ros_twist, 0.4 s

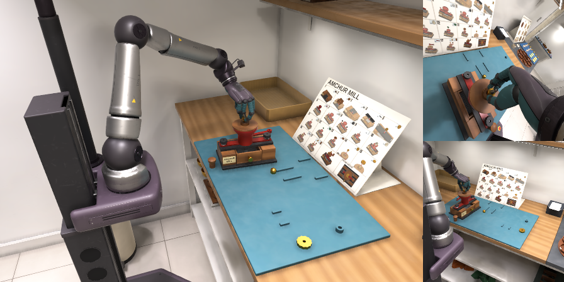R 517 162 197, 1 -3 -100, 47 -88 3, 12, tips 15 32 124, 24 58 125, 6 59 126, -10 43 56, -22 42 51. Base. Camera 113 -862 748, 22 83 -51, 96 -28 -5

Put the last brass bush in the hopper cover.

twist: {linear: {x: -0.001, y: 0.001, z: -0.008}, angular: {x: 0.00, y: 0.00, z: 0.00}}
gripper: {position: 0.000}
thumb: {thumb_x: 0.000, thumb_y: 0.000, thumb_z: 0.000}
index: {index_x: 0.000, index_y: 0.000, index_z: 0.000}
middle: {middle_x: 0.000, middle_y: 0.000, middle_z: 0.000}
ring: {ring_x: 0.000, ring_y: 0.000, ring_z: 0.000}
little: {little_x: 0.000, little_y: 0.000, little_z: 0.000}
cmd_vel: {linear: {x: 0.000, y: 0.000}, angular: {z: 0.000}}
